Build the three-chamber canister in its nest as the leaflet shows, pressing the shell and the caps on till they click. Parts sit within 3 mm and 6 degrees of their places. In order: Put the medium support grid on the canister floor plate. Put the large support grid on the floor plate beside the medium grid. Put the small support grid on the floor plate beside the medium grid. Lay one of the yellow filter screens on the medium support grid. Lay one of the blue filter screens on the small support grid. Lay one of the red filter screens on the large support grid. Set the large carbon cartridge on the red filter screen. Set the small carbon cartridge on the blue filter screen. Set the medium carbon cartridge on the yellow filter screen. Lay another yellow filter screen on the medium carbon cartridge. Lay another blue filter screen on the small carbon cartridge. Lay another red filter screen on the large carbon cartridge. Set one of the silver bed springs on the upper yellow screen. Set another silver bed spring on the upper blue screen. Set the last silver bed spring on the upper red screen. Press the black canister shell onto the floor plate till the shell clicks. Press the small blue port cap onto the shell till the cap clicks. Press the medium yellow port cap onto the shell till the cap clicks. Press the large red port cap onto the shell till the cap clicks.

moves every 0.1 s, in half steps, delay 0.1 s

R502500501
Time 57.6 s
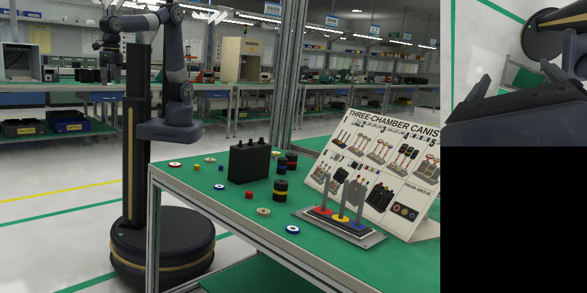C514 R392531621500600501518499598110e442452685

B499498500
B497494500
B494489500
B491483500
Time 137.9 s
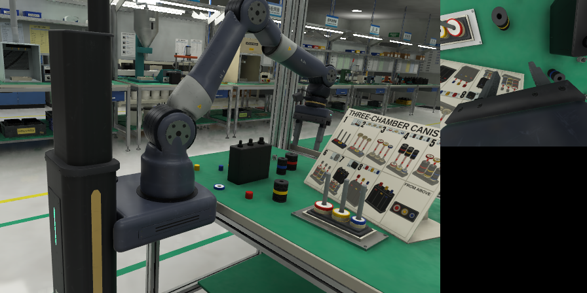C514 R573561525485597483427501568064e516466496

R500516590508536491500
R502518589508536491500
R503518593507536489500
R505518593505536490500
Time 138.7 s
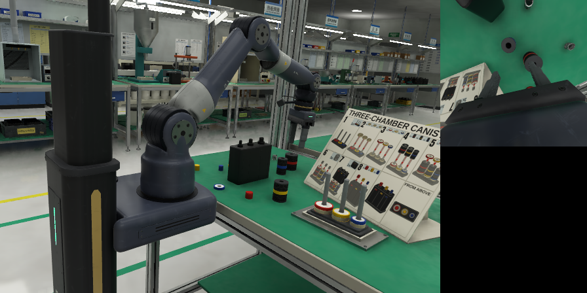C514 R575569565493600497473501596064e521477513

R511520578503530491500
R510516560502524493500
R506510542503516495500
R504504522501508496500
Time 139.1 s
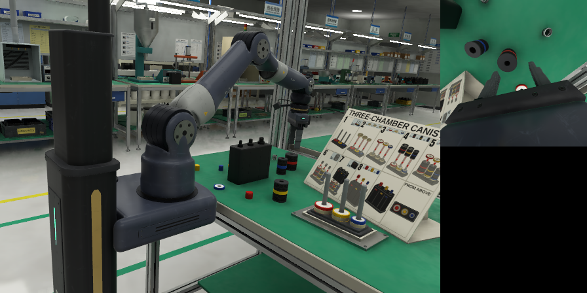C514 R578574580499600499493501600064e523487523

R500500508501504498500
hold
hold
hold
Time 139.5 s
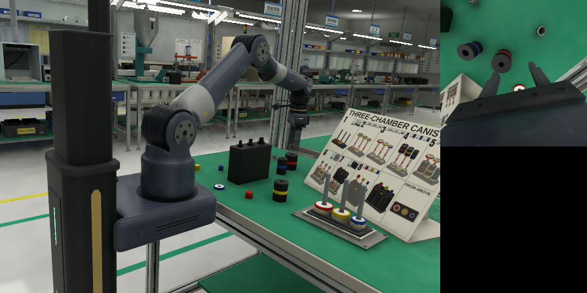C514 R578574583500600499496501600064e523489525

hold
hold
R501498496
hold
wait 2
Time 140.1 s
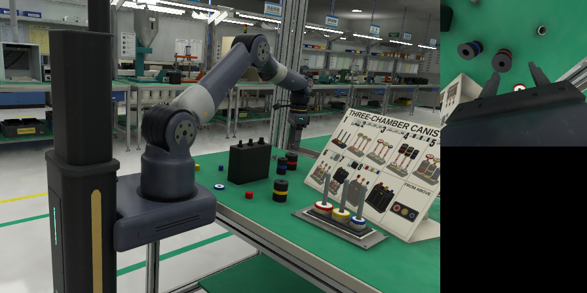C514 R578574582500600500496500600064e523489524

R495498485
R489498472
R487496464
R486498469
R492500481
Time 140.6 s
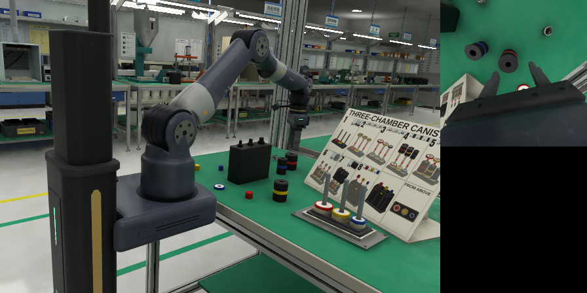C514 R576574578500600500496500600064e522484522

R498498492
hold
hold
R499512498
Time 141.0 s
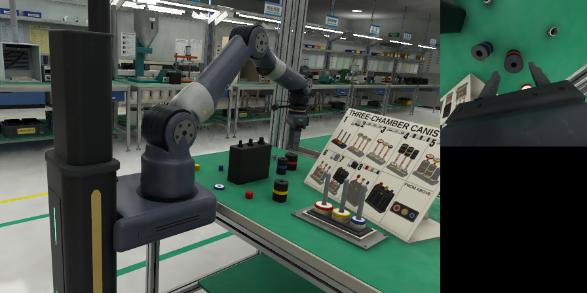C514 R576574575500600500496500600064e521483520

R498526499
R498540499
R499548498500500500500
R499556498
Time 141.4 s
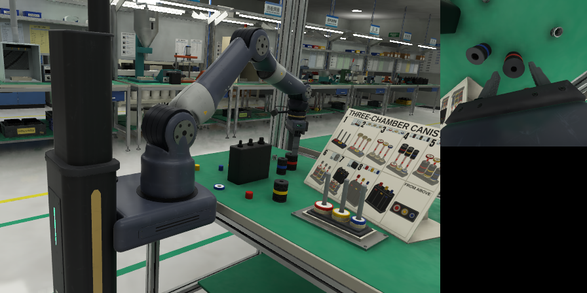C514 R575581576500600499496501600064e522485521

R499552498
R499538498
R499522498
R499508498
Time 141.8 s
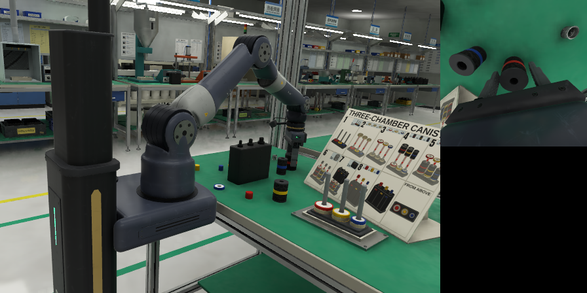C514 R576591576500600499496501600064e525489524

hold
R499498498
R499498498500500500474
hold
hold
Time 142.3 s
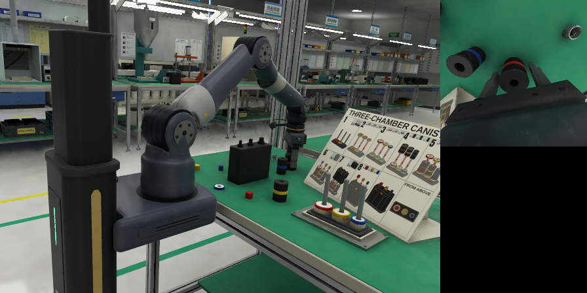C514 R576591575500600499496501600061e525490524

hold
hold
hold
R499496498
R499484498
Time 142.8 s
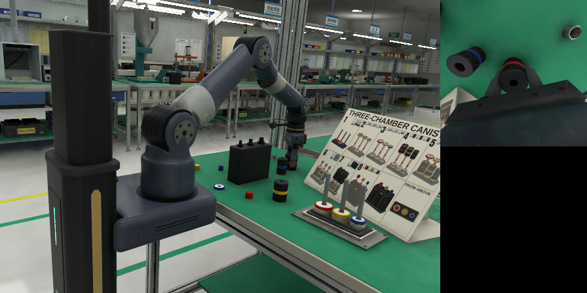C514 R575591575500600499496501600047e525490524

R499468496
R504448484
R509434466
R511428438500502500500
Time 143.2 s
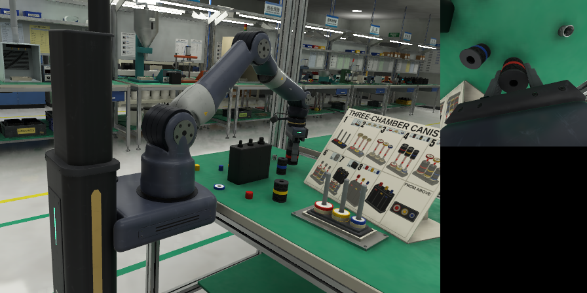C514 R576583573500600499496501600047e524487522

R510434417500504500500
R504442403500504500500
R498452396498504501500
R493462394498504501500
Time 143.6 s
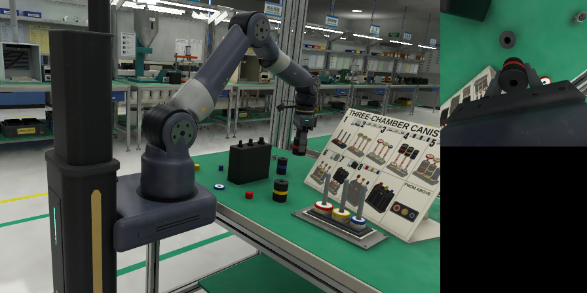C514 R578570555500600500498500600047e520475510

R490468392
R490472390500504500500
R494474389
R498478390498504501500
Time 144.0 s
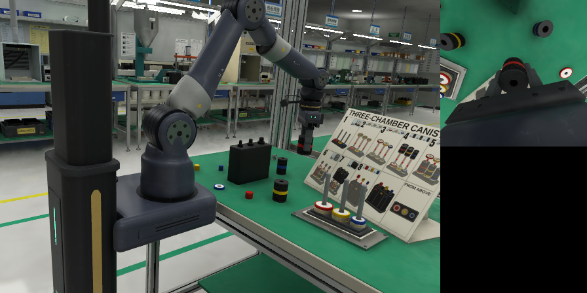C514 R576564532500600500501500600047e514465497

R500480389498504501500
R500480389500504500500
R500480389500504500500
R498480390498504501500
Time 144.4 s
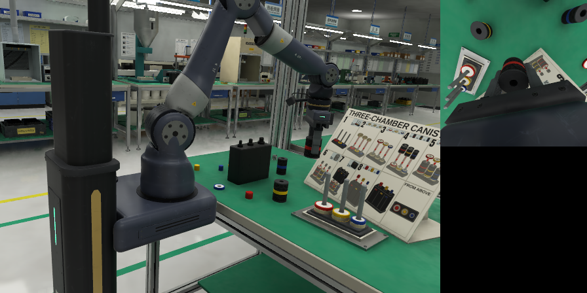C514 R576560508500600500504500600047e509459485

R498482390498504501500
R499482387
R500482389500504500500
R499484400
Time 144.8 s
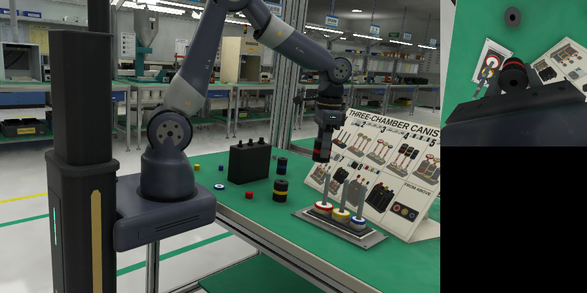C514 R576556485499600500506500600047e504456476

R499488415498504501500
R500492437
R500494458
R501496481
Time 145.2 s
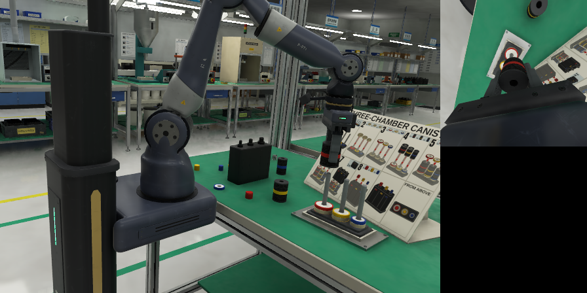C514 R576554468499600500509500600047e503455470

hold
R500500500
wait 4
R499500502
hold
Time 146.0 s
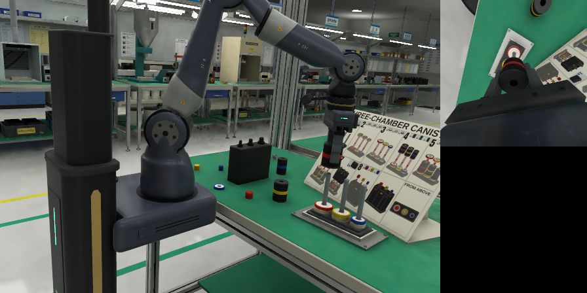C514 R576554467499600500509501600047e503455470

hold
hold
R500508500
R499518498
R499526498
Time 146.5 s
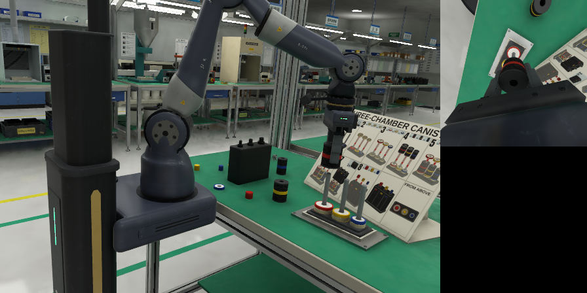C514 R576555467499600500509501600047e504456470

R498526501
R500526500
R500530500
R500540500
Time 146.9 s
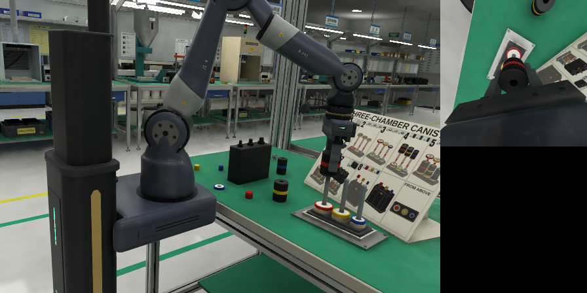C514 R576560467499600500509501600047e506457470

R498550501
R498558499
R498562499
R500554500
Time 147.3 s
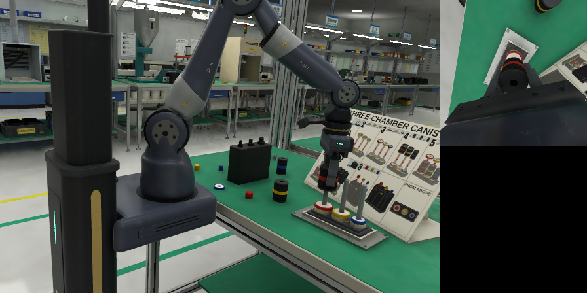C514 R576571467499600500509501600047e511459469

R500540500
R500522500
R498512501
hold
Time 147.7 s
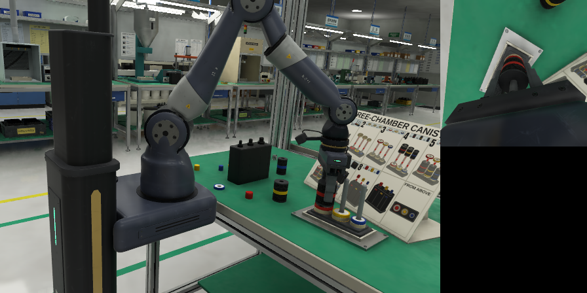C514 R576580467499600500509500600047e517462469

hold
hold
hold
R499500498500500500514
hold
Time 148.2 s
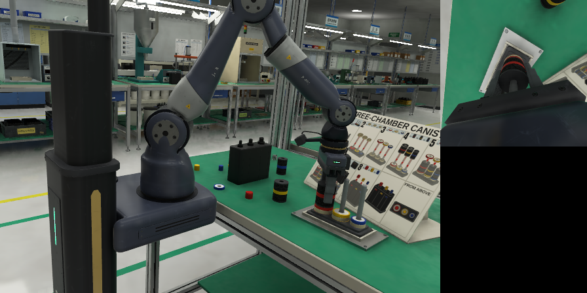C514 R576581467499600500509500600047e517462469

hold
hold
R498492501
R500478500
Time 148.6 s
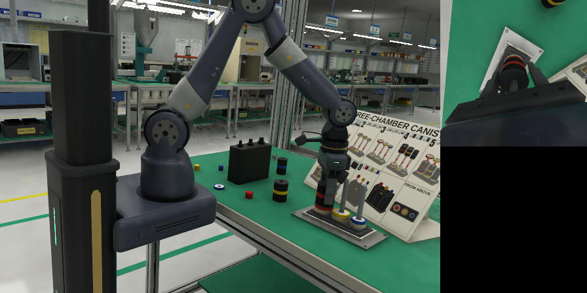C514 R576581467499600500509501600061e517462469

R500458500
R500436500
R499418502
R498404509
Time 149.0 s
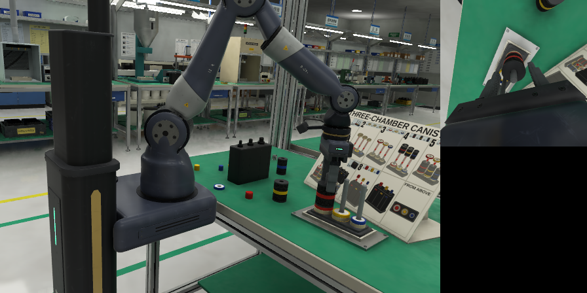C514 R576570467499600500509501600061e512460469

R495420533500502500500
R490458570
R486492598500504500491
R484510605
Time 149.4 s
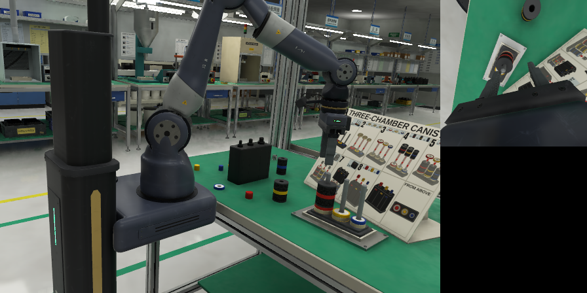C514 R575557477500600499510501600061e503456472

R484518607500504500500
R486522605502504499500
R488522604502504499500
R486522605502504501500
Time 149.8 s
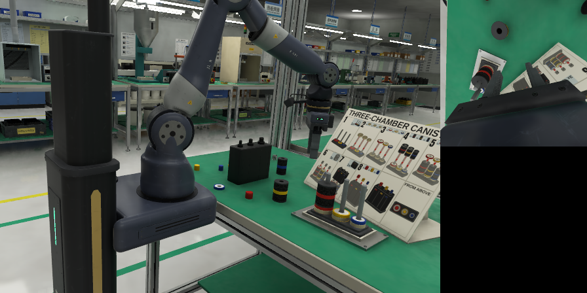C514 R571561500500600499513501599052e504456479

R486524605502504501500
R485526603500506500500
R487524602
R485524603502504499500
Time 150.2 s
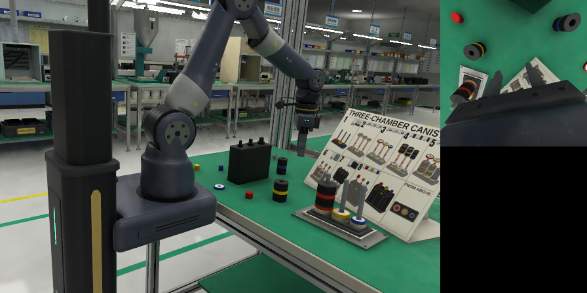C514 R568566525500600498517502599052e508460492

R487522600502504499500
R487522602502504499500
R486522598502504499500
R487520588502504499500
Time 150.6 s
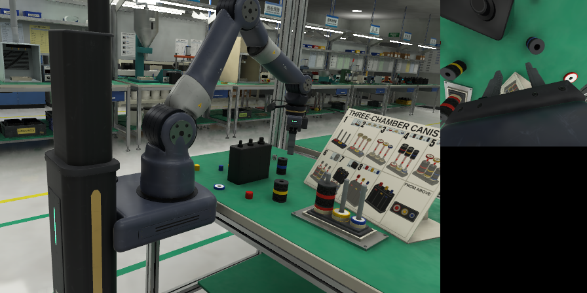C514 R566571545500600499520501598052e511464500

R491516567
R495510545
R495504526
R497500509501502502500
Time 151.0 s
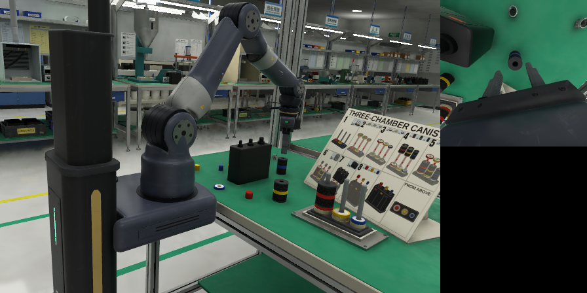C514 R564574558500600499521501598052e513470509

hold
hold
hold
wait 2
R501498496
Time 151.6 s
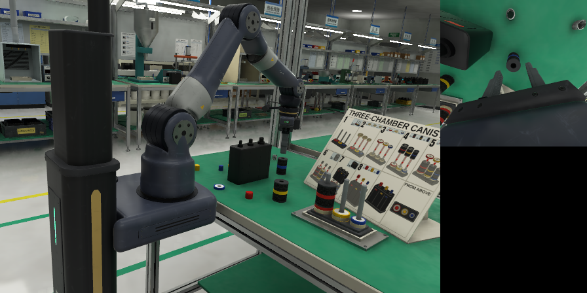C514 R564574559499600499522501598052e513470510

hold
hold
hold
R498512499
R498526499
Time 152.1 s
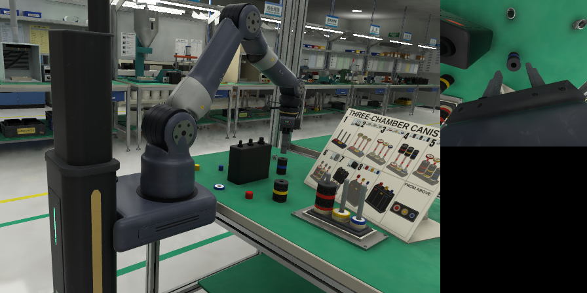C514 R564575559499600499522501598052e513470510

R499540498
R499550498
R499554498
R499552498
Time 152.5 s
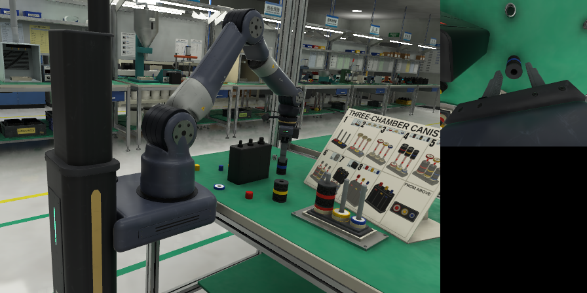C514 R564585559499600499522501598052e517474513

R499538498
R499524498
hold
R499502498
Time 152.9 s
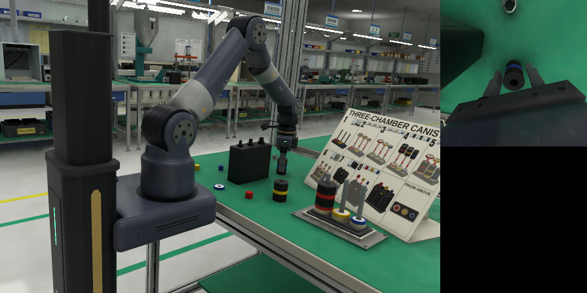C514 R564592559499600499522501598052e519477515

hold
R499498498499500498473
hold
hold
hold
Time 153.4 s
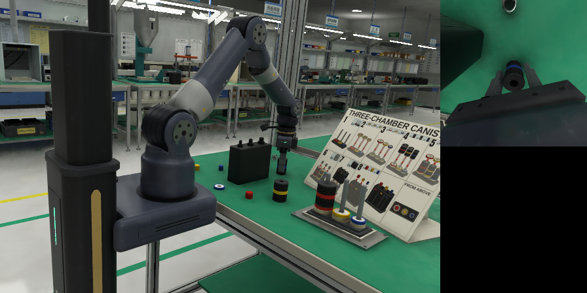C514 R564592558500600499522501598041e519477515

hold
hold
R499492498
R499478498
R501462489
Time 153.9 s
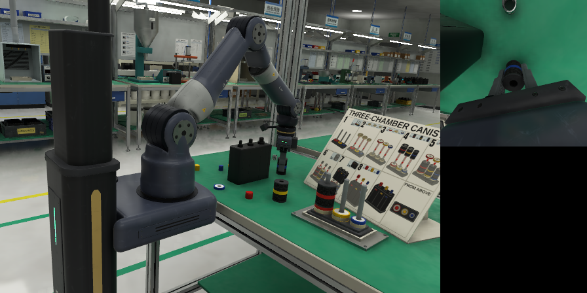C514 R564591558500600499522501598034e519477515

R506448471
R515444445
R522452422
R525460409
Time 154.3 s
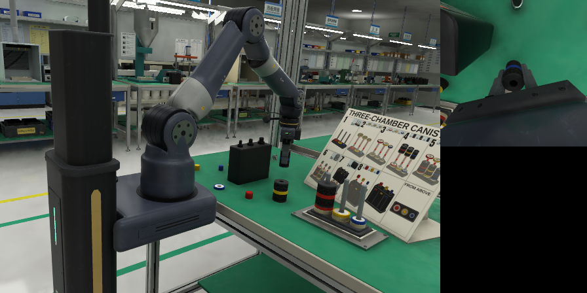C514 R565582553500600499522501598034e516471509

R525464403
R527464402500500500500
R527466404
R525466403
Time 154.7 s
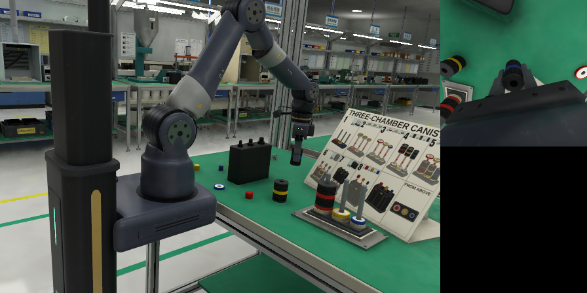C514 R571574533500600500522500598034e514465497

R527466402
R527466402
R527468402
R527470402
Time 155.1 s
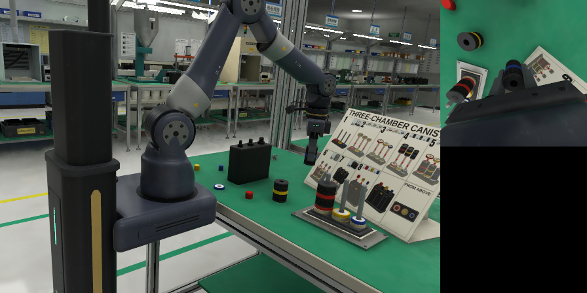C514 R577567512500600500522500598034e512461487

R527472404
R525470403
R525470403
R525474403
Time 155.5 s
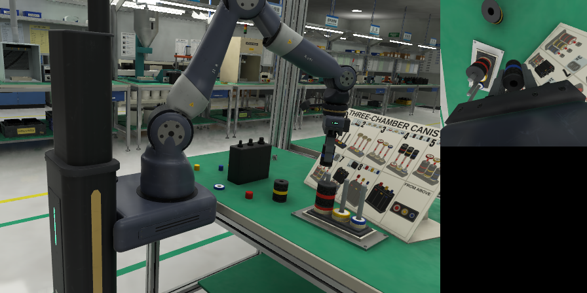C514 R583560491500600500522500598034e512460478

R524476401
R522480399
R520484400
R517490403
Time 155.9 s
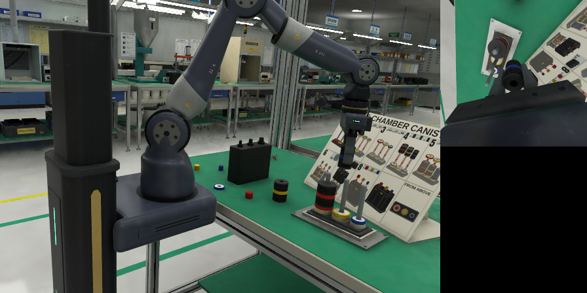C514 R588555470500600500522500598034e513460470

R511494413
R508496431
R506498452
R502498472
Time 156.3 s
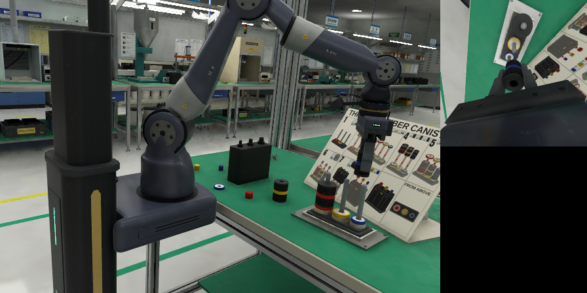C514 R592554451500600500522500598034e516462463

hold
hold
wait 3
R501500502
hold
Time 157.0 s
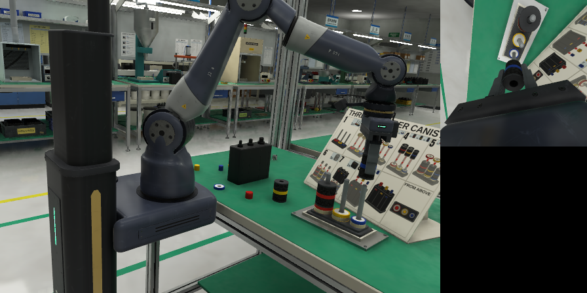C514 R592554448500600500522500598034e516462462

R499500502
hold
hold
R500508500499500498500
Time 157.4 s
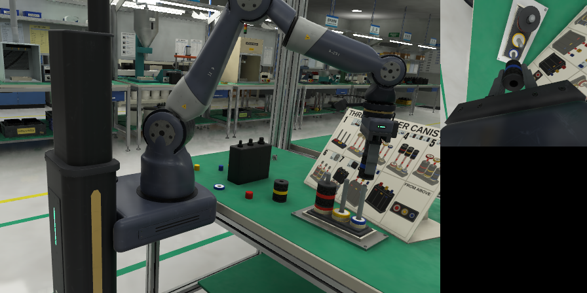C514 R592554448500600500522500598034e516462462

R500516500499500496500
R500522500
R498524501
R500528500
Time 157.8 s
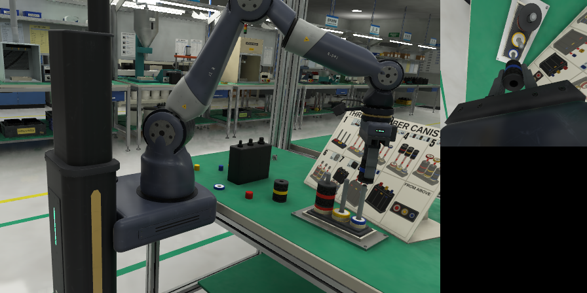C514 R592557448501600499522501598034e517463462

R500530500
R498540501
R498550501
R500560500
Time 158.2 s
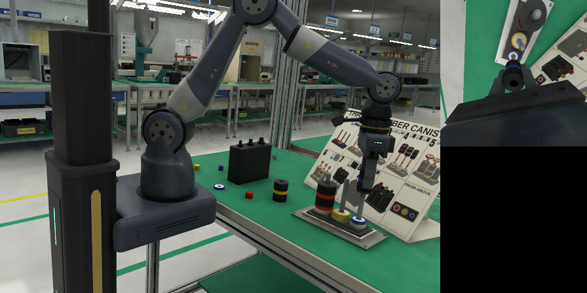C514 R592564448501600499522501598034e519464462

R498562501
R498554501
R500538500
R500524500
